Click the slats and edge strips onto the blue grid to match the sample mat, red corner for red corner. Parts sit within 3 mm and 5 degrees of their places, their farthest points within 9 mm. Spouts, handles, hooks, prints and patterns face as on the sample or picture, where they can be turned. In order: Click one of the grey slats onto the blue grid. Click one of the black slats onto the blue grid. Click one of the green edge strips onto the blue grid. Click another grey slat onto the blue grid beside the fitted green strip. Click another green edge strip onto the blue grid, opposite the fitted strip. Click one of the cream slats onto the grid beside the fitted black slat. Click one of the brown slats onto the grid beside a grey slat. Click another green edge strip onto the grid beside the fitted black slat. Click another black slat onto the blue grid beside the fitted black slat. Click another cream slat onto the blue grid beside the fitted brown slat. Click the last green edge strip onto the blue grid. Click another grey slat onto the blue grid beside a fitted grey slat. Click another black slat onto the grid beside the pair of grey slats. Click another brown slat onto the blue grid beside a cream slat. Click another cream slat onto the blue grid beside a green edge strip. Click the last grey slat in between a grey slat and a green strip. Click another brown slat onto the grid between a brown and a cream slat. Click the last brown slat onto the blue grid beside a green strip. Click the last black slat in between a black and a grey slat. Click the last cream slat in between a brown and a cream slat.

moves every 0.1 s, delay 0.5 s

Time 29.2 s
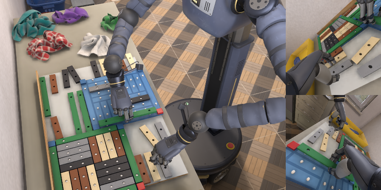C547 R479755458502600497529496404020t514527624i524562625m506562625r490543556l478541551e479707560 L514756408500600500596500529036t515479624i524427626m506427625r490460566l479461560e608671404

R500505500t500503499i500499499m500498499 L504502502
R500503500t500499500i500501500m500501500 L500504500
Rt500498500i500502500m500502500 L499504500
R500500500501500500500t500497500i500503500m500504500 L499503500t500496500i500505500m500504500
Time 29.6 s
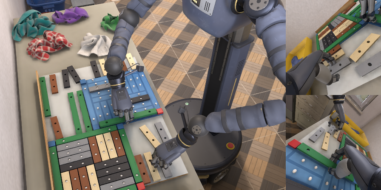C547 R479758459502600497529496404020t514527624i524562625m506562625r490543556l478541551e480708561 L515760408500600500596500529036t515479624i524427626m506427625r490460566l479461560e608673404

R500494501504500501500t500496500i500505500m500505500 Li500506500m500505500
R500487502507500503500t501497500i500506500m500506500r500500503l500500503 L500503500t500495500i500506500m500505500
R499489508509500503500t501499500r500499504l500499503 Lt500494500i500506500m500505500
R499496514509500503500r500498507l501498506 Lt500493500
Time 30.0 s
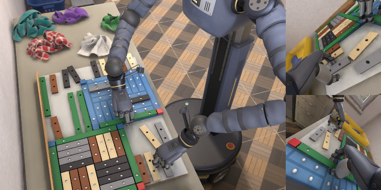C547 R479759459502600497529496404023t514525624i524563625m506564626r490543556l478541551e481708561 L516762408500600500596500529036t515479624i524428626m506428625r490460566l479461560e609674405

R499503512507500502500r500499504l500499503 Lt500492500
R499508506r500500504 Lt501490498i499505499m500503499
R499511501r500500502l500500502 L500502499500500500500t502479494i499509497m500509497r500500498l500500498
R499515501r500500502 L499499499t501486496i499507498m500506498r500500497l501500497
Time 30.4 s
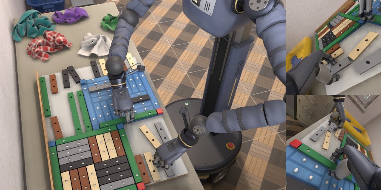C547 R479756461498600506529506404033t514522624i524570625m506570626r490542558l478541553e479706559 L516762408500600500596500529031t515479625i524432626m506433625r490460566l479461560e608674405

R499519502i500502501r500500502 L498493499t501491498m500504499
R498522504i500504502m501504501r500500502l501500502 L499487499t501488497i499508498m500506498r500500497l501500497
R498522505503500501500i500507502m501506502 L499485499t501486497i499509498m500507498r500500497
R497519506i500509503m501507503r500499501 L498486499500501500500l500500498
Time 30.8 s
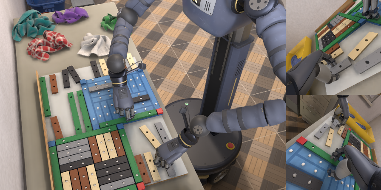C547 R479757464497599510529511405031t515522624i524568624m506569625r490541564l478540557e478706559 L516762409500600501596500529023t515474624i524436626m506436625r490460565l479461559e608674405

R497507507i500511504m501508503l500499501 L495485503500505499500i499508498r500500497l500500498
R496494507i501513504m501509503 L494485508501509499500t501488498i499506498m500505498l500500498
R493487504502505500500i501511502m501507502 L492486515501513499500t501490498i499505498m500504498r500499497l500499498
R489483501500511500500m500502501 L492490520500516499500t501492499i499504499m500503499
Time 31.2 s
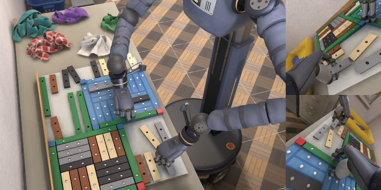C547 R479758462497600508529509405027t515522624i523564623m506566623r490541566l479540559e479706559 L516757409500600500596500529023t515475624i524437626m506437625r490460562l479461556e610671404

R486485501500515500500i500497499m499497499 L491494524500517500500t501493499i499503499m499502499r499498500
R481490502500517500500i500494499m499496499 L491498525500517500500t501494499l500500501
R476496502499518500500 L490500526500517499500t501495499i500503499m500502499r500499503l500500502e483499497
R474500502499519500500 L489500525500516499500t501496499r500500503l500500503e482497496
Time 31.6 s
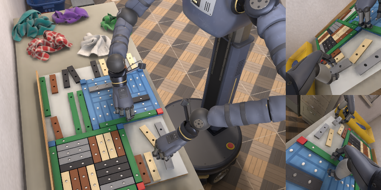C547 R478755464497599511526511404038t515523624i524576627m507574626r490540566l479539560e477706560 L514751412501600501598499517023t514475625i524437626m507437625r491460559l479460553e609668403

R474501502499519501500m500499500 L489500525500516500500r500501503
R474500502498519501500 L491500526500517500500t501494499l501501502
R475499502498518501500 L491499526500517499500t501490498i499505499m499504499l501500500
R475500503499518500500 L490499526500517499500t501487497m499505498r500499498l500500498
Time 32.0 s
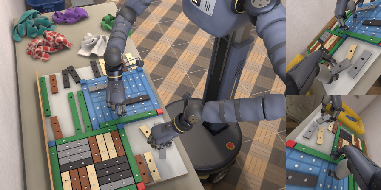C547 R470750465500599511502511401034t515522624i524572626m506571625r490540566l479539560e477706562 L511749423502600500600498492024t514476625i524437626m506436625r490459559l478460554e604667402

R475500502499519500500 L490500526501517499500i499506498r500500497l500500498
R474500502499519501500e500499498 L490500525500517500500t501489498r500500497l500499498
R475500502499518501500 L490500525500517500500t501490498i499506498r500499497l501499498
R475500503499518501500 L490500526500516500500r500499498
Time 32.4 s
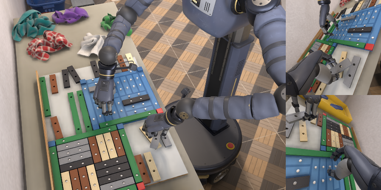C547 R457750466502600508471508405034t515522624i524571625m506571625r490540566l479539560e478707564 L506749435503600499593497464024t515476625i524437626m506437625r490459562l479460556e596667401

R475500502499519501500 L490500526500516499500t501489498r500499498l500499498
R475500502499519501500 L490500526500517499500t501488498r500499498
R475500502499519502500 L490499526500517500500
R475500502500519502500 L490500526499517500500l500500499e474503507
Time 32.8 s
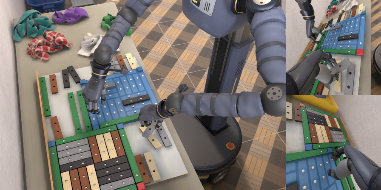C547 R448750467504600506449507415034t515522624i524571625m506571625r490540566l479539560e478706563 L502749445503600498583497444023t515476625i524437625m506437625r490459559l478459553e586668402

R475500502500518501500 L490502525499517500500t501490498i499505499m500504499e471503509
R475502502499518501500 L490504525500517500500t501491498i499504499m500503499
R477507502499519502500 L492508523500516500500t501493498r500500501l501501501
R481512501500518502500 L493511520500516500500t501494499i500503499m500502499r500501503l501501502
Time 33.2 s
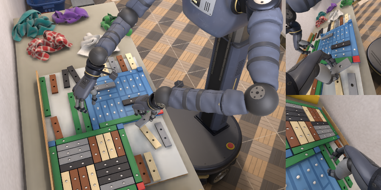C547 R435751468504600503424505435033t515522624i524571625m506571625r490540566l479539560e479707560 L497749458503600497564496423023t515475625i524437625m506437625r490458556l478458552e575670404

R487511501500515501500 L495511515500513500500t501495499l501501503
R491508501500511501500 L496508509499510500500t501491499i499505499m500504499r500501503
R496504501500506501500 L499505504t501488498i499506499m500505498r499500500l500500501
R499501500 L500502502500502500500r499499498l500499499
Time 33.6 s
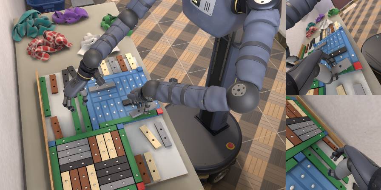C547 R426752469503600501410503456033t515522624i524571625m506571625r490540566l479539560e479705554 L494751467503600496545495411024t515475625i524437626m506437625r490458556l478459551e564673409

Lt501490498l500499498
Lt500492499i499504499m500503499
R500501500 Lt500494499m500502499r500500501l501500500
R499504500500499500500 L498500501500499499500t500495499i499503499r500501502l501501502
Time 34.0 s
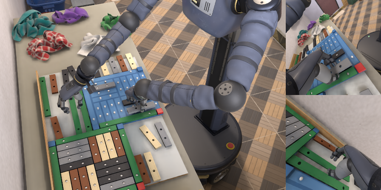C547 R422756469502600501404502471033t515522624i524571625m506571625r490540566l479539560e480705549 L492755471502600494531494405024t515475625i524437626m506437625r490459560l479460554e558676412

R499508499 L497501502500499498500r500501503l501501503
R500509499500499500500 L498502502t501495499i500502499m500501500r500501503l500501503
R500509499 L499504500t501495499r500501503l500501503
R500509501 L500505500t501496499
R500507501 L500505500
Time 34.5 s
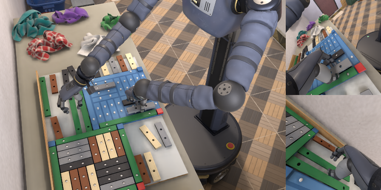C547 R422756469502600501404502471033t515522624i524571625m506571625r490540566l479539560e481705549 L492755471502600495531494405024t514476625i524437626m506437625r490458558l479459553e558676413

R500506500 L500504500t500499500i500501500m500501500r500500499l500500499
R500504500t500504500i500495500m500495500 L500503500t500501500i500499500m500499500
R500503500t501500500 Lt500502500i500498500m500498500l500499499
Ri500494500m500495500 Lt500503500i500496500m500496500
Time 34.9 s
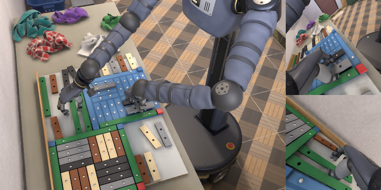C547 R421760469502600501405502470033t515522624i524571625m506571625r490540566l479539560e481705548 L491757472504600495532494405025t515476625i524437626m506436625r490459562l478460556e557677414

Rt500499500i499493500m500496500 L500497499498500500500t500505500i500496500m500495500
Rt500505499i499496499m500498499l500500499 L501493497497500500500t500506500i500493500m500494500r500500502l501500501
Rt501517496i499491497m500494497r500500498l501501498 L504493489497500500500t500502500l500500502
Rt503528492i498486495m500489495r500500497l501500497 L507497483496500500500t500498500r500500502e506490492
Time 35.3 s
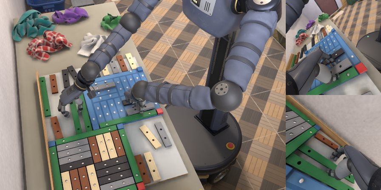C547 R421762469501600500405502470031t515523624i524570626m506568626r490540566l479539560e482705548 L491758472504600495532494405026t515477625i524436626m507435626r490460562l478461556e557678414

R502501501t503532488i498483494m499486493r500500497l501501497 L506502486r500500502l500500502
R501498501t503529489i498487496m499485493r500500497 L503507493r500500502
R500492500t503529489i498486496m499483493r500500497l501500498 L501511498r500500502
R499486500r500500497l500500498 L501514499l501501501
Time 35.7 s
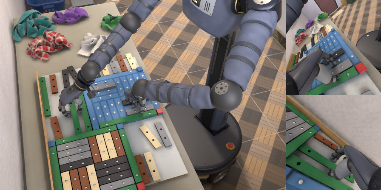C547 R421761469501600500405501470026t515524624i524568626m506564625r490540566l478539560e482705548 L492756471504600492531491406037t515482625i524430626m507429626r490460562l478460556e557676413

R499485499m499484493r500500497l500500498 L501518498
R499486499500499500500t503526490i499488496m499486494r500500497l500500498 L501520497i499497501m500497501
R501485502500496500500t502524492i499490497m499487495l500501498e494499511 L502520495m500495501
R503485507500492500500t502521493i499491497m499488495r500501498l500501498 L502517494i499493503m500493502
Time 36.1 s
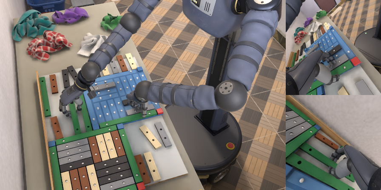C547 R422761469502600501405502470019t515530623i523564625m506563624r490540562l479540556e481705548 L493757466503599489532489406036t515479625i524429625m507429625r490460565l478460558e559675412

R506489512500488500500t501520493i499492497m499489495l500501498 L502506494i499491503m500492502
R509492515500485500500t501518494i499493497r500501498 L502494493m500491503
R511496518500484500500t501517495i499493498m500490496r500501499l500501499 L501487492498495499500i500492502
R513497520500484500500 L501482490500490500500i501498500m500500501
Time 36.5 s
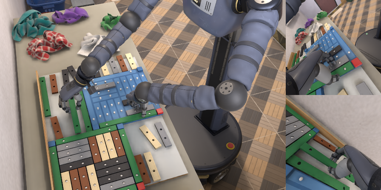C547 R422754469501600500405501469019t515529624i524563625m506563625r490540559l479540554e480705550 L493758467502600491532491406031t515479625i524433623m506433624r490460566l479461559e559676412

R515498522500484500500t501519494i499492498m500489495r499501499 L504484484501485501500i501502499m500503499e518487488
R515499522500484500500r499501499 L505490479502483502500i500504499m500504499e523490488
R514500521500484500500r499501499 L505496474503482502500e526494489
R513501520500484500500t501520493r500501499 L505499472503482502500i500502500
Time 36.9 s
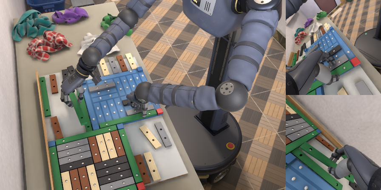C547 R425750475500600500412501452019t515529624i524564625m506563625r490541557l478541551e478707563 L494756465504599490532489406039t515479625i523425626m506425626r490460566l479461559e561674410

R513500521500484500500 L506500472503481502500
R514500522499485499500 L506500473503481502500
R514500522499485499500 L506500474502482503500
R513500521500484500500 L506500473502482503500
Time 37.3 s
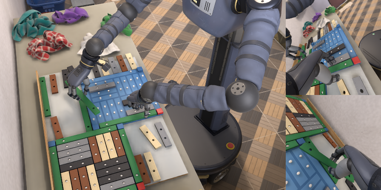C547 R432749484500600501427500432020t515529624i524563625m507563625r490542556l478542551e478707578 L495750458504600493553492415037t515479625i524427625m506427626r490460566l479461559e570670405

R513500521500484500500t501521493m499488495 L506501472502482503500
R514500521500484500500 L506501472501482503500
R514500521500484500500 L506500473501482503500
R514500522499484499500 L506500474501482503500
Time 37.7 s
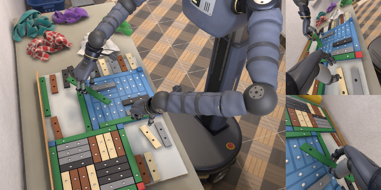C547 R438749493500600500444500417019t515529624i524563625m507563625r490543556l478542551e477705591 L497750446502600499574497433036t515479625i524428625m506428625r490460566l479461559e581669402

R513500522499485499500 L506500473501482503500
R513500521500485500500 L506500473501481504500
R514500521500484500500 L507501473501481503500
R514500521500484500500 L506500473500482503500
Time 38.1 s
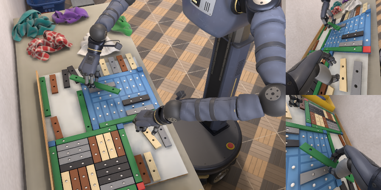C547 R444749502499600500466499406019t515529624i524563625m506563625r490543556l478542551e476699603 L499750434498600501590503456036t515479625i524428625m506428625r490460566l479461559e591668401

R514502521500484499500 L506501473500482503500
R513505521499484499500 L506503474500481504500
R512509519499484500500 L505507477499481504500
R510512516500485500500 L505511480499482503500
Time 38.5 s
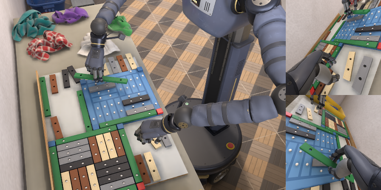C547 R450749511499600499489499401019t515529624i524563625m506563625r490543556l478542551e476693612 L502750423492600502598508482036t515479625i524428625m506428625r490460566l479461559e600669402

R508511512500487499500 L504512485499485503500
R505508508500490499500 L502509490499489502500
R502504504500495500500 L500505495499494501500
hold
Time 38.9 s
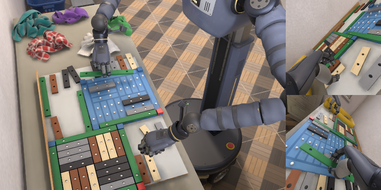C547 R456751520500600498513498401019t515529624i524563625m506563625r490543556l478542551e477688618 L504751411487599499599513510036t515479625i524428625m506428625r490460566l479461559e607674404

hold
R500500500 L501500501500500500500
hold
L500501500
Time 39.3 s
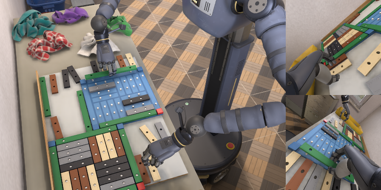C547 R459755525501600497530497405019t515529624i524563625m506563625r490543556l478542551e477688619 L505755405484599495594517529036t515479625i524428625m506428625r490460566l479461559e609680407

R501501499500498500500 L499508500
R502502498500497500500 L499515501500501500500
R502503498 L500515501
R501504499 L501509500e497502500
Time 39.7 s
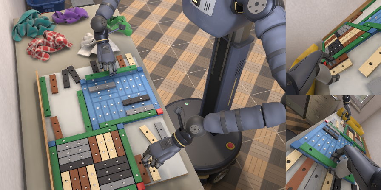C547 R459755525501600497530497405019t515529624i524563625m506563625r490543556l478542551e477688619 L505755405484599495594517530036t515479625i524428625m506428625r490460566l479461559e609680408

R500505500 L504504501
R500506500 L508504502
R500506500 L511503503
R500506500t500515496i499495499m499491496 L514502504t501503500
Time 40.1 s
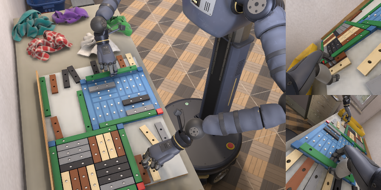C547 R459756524501600497532497405019t515529624i524563625m506563625r490543556l478542551e477689618 L505760405484599495594517529036t515479625i524428625m506428625r490460566l479461559e608683409

R501505500t500505499i500498500m500497499 L510499503t501504500
R501503500t500499500i500501500m500501500 L503495500501500499500
R500502500t500498500i500502500m500502500 L496492498502500495500t500502500
R500501500501500500500t500497500i500504500m500503500 L493491498503500491500t499500500
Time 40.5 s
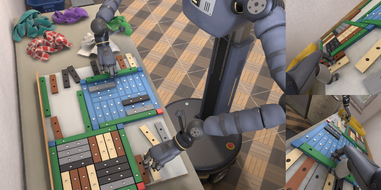C547 R459759525501600497532497405019t515529624i524563625m506563625r490543556l478542551e478690618 L508761406483598495594517529034t515476624i524428625m506426626r490460566l479461559e610682409

R499494500504500501500t500496500i500504500m500504500 L491491498503500490500
R499486501507500503500 L492492498503500490500t500499500
R497487507508500503500t500498500i500502500m500504500r500498502l500499501e492488501 L496495498502500493500
R495494513508500503500i500502500r500498506l501498505
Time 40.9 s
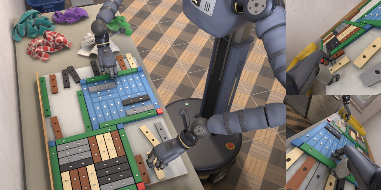C547 R459760525501600498532498405024t515526624i524565625m506565625r490543556l478542551e478690617 L509758406488599497595512529037t515479624i524428625m506428626r490460566l479461559e610679407

R496502511506500502500r500499505l500499504
R498508506r500499503l500499503 L500499501
R500511502501500500500r500500505l500500502
R500515502 L500500500
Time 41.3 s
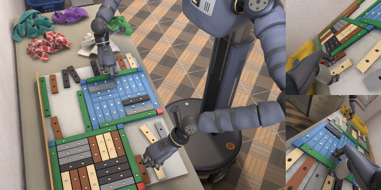C547 R459756526498600506532506406030t515523624i524569625m506568625r490542556l478541551e475688617 L506756405500600500596500529036t515479624i524428625m506428626r490460566l479461559e603676405

R499519503i500502501l501500502
R499521504i500505502m500503502
R498521506i500507503m500505502l500500502
R497518507i500510504m501508503
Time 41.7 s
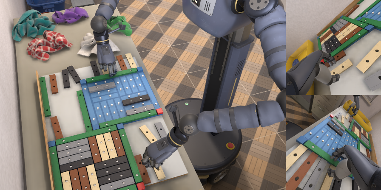C547 R458757529496599510532511406031t515523624i524569624m506569625r490540562l478540556e475687617 L507755406500600500596500529036t515479624i524428625m506428626r490460566l479461559e603676405

R497506507i500512504m501509503
R497495507i500513505m501510504l501499501
R499495504i500511503m500507503
R500497500m500502501
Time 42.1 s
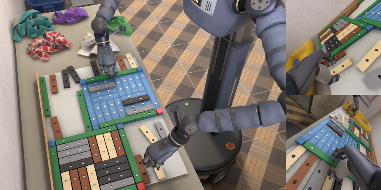C547 R458758528496600509532509406026t515523624i523564622m506565623r490541565l479540558e475688616 L507755405500600500596500529036t515479624i524428625m506428626r490460566l479461559e603676405

Ri500500499m500497499
Ri500496498m500496498
Ri500494499
Ri500496499r500500501
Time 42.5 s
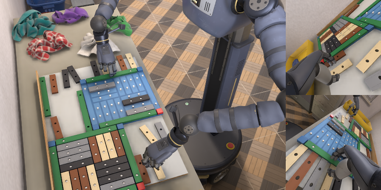C547 R457756530497599511532512406037t515523624i523575627m507575627r490541565l479539559e475686618 L506756406500600500596500529036t515479624i524428625m506428626r490460566l479461559e603676405

R498496500500502500500t500499501i500499500m500501500 L500504500500499500500
R495488499499505500500 L500510500501496499500
R491486497499509500500 L499513500501496498500
R486489496499511500500 L499513500500498499500
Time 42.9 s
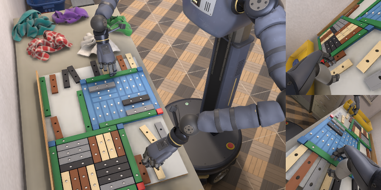C547 R458756529496599512532512406035t515523624i523573626m507572625r490541565l479539559e475686618 L507756405500600500596500529036t515479624i524428625m506428626r490460566l479461559e603676405

R482494496499513500500 L500510500
R481497496499514500500 L500506500
R481499495499513500500 L500503500t500495500i500505500m500505500
R481500495498513500500 L500504500i500505500m500505500
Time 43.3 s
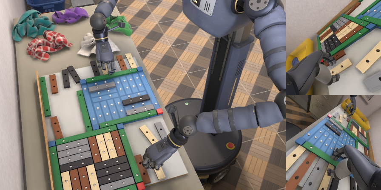C547 R456752529497599511525511404035t515522625i523572626m507572625r490540566l479539559e474685618 L506759406502600501594498533036t515479624i524428625m506428626r490460566l479461559e602678405

R480500495498513500500 Li500505500
R480501495499513500500 Lt500496500i500506500m500505500
R480500494499513500500 Lt500498500i500502500m500501500
R481500495499513501500 Lt501486496i499508497m500506497r500500498l500500499
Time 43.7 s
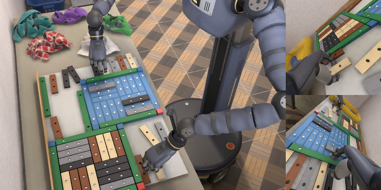C547 R448750527499599510506510401035t515522625i523572626m507572625r490540566l479539559e474685617 L506762406501600501594499533034t515478624i524429625m506429625r490460566l479461559e601679406

R481500495499513501500 L503503501t502474491i498514496m500512495r500500497l500500497
R481500495499513501500 L503500501t503471489i498516495m500514494l501500497
R480500494499513501500 L502494501t503470488i498516495m499515494r500500497
R480500494499514501500 L500487500i498517495m499516494r500500497l501499498
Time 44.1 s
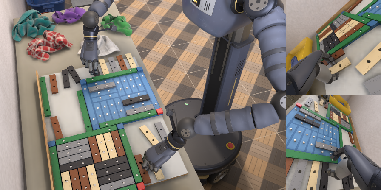C547 R439750525502600508486508401035t515522625i523572626m507572625r490540566l479539559e474687615 L505761405501600500594499533026t515474625i524432626m506433626r490460566l479461559e601680406

R481499495499513501500 L497481503t503472489i498516495m499515494l501500498
R481499496498513501500 L494481512t502474490i498515496m500514495r500500497l500500498
R481500496498513501500 L489482522t502477492i498513496m499512496l500500498
R481501496499513501500 L483482531501500499500t501480494i499511497m499510497r500499497l500500498e485502499
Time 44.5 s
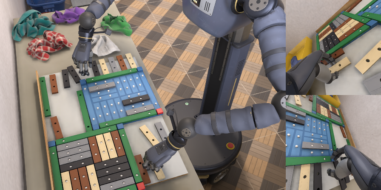C547 R431750523502600506467506406035t515522625i523572626m507572625r490540566l479539559e473689612 L506761406501600501594498533022t516471624i524434625m507434625r490460563l479461556e602679406

R481500495499513501500 L479486537t501483495i499510497m499509497l500499498e478506501
R480500495499514501500 L477493541500501499500t501485496i499508498m500507497r500499498
R480500494499513501500 L477499544500501499500t501487496i499507498r500499498l500499499
R481500495500513501500 L477500545t501488496i499506498l500499499
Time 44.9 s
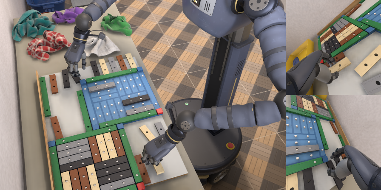C547 R422750521502600503449504414035t515522625i523572626m507572625r490540566l479539559e473691608 L504753410502600501594498533022t515471624i523434625m507434625r490460559l479460554e601678405

R481500496500513501500 L477500544t501487496i499507498r499499499
R481499495499513501500 L476500544500500499500t501483495i499508498m500508497r499498499l500499499e465516514
R481499495499513501500 L476500544t502476492i499511497m500511496e463514516
R481500495499513501500 L476499544500501499500t503474491i499513496m499512495
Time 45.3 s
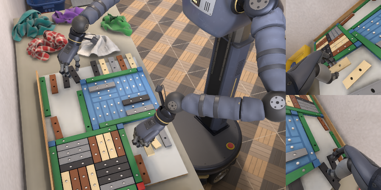C547 R412750518502600501431502428035t515522625i523572626m507572625r490540566l479539559e472694603 L493749430503600501594497533023t515472624i524434625m506434625r490459557l478459552e590683407

R481500495499514502500 L477501544
R481501495500514502500 L477503544
R482505495500513501500 L478507542501500500500t502476492e468512526
R484509495500513501500 L480510538t502477493i498511497m500511496e471509525
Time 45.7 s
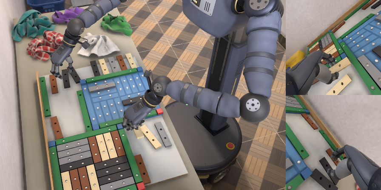C547 R405750516501600500419501441035t515522625i523572626m507572625r490540566l479539559e471697596 L484749447504600501594496533023t515472624i524434625m506434625r490457556l478458551e576690414

R488512496500512502500 L484511529500501499500t502478493m500510496
R492510497500509502500 L490510520t502480494i498510497m500510497
R496506499500506501500 L495506511t502482495m500509497
R498502500 L498503505t501483495i499509498
